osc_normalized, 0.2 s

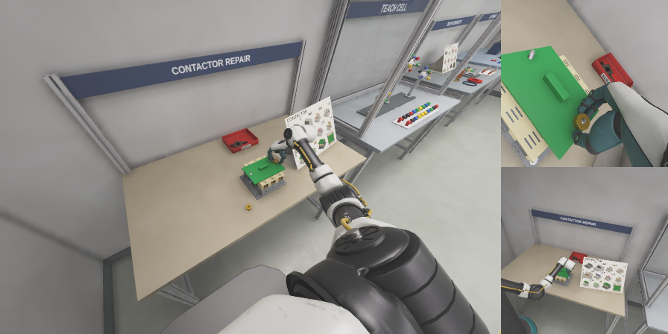R 518 -481 115, 0 -1 -100, 92 39 0, 28, tips 15 26 124, 24 68 125, 6 69 125, -10 43 56, -22 42 51. Base. Head -32 46. Camera 60 -48 709, 59 -36 -72, -52 -85 0

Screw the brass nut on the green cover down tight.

[0.003, -0.004, 0.002, 0.003, -0.002, 0.425, 0.43, 0.000, 0.000, 0.000, 0.000, 0.000, 0.000, 0.000, 0.000, 0.000, 0.000, 0.000, 0.000, 0.000, 0.000, 0.000, 0.000, 0.000, 0.000, 0.000, 0.000]
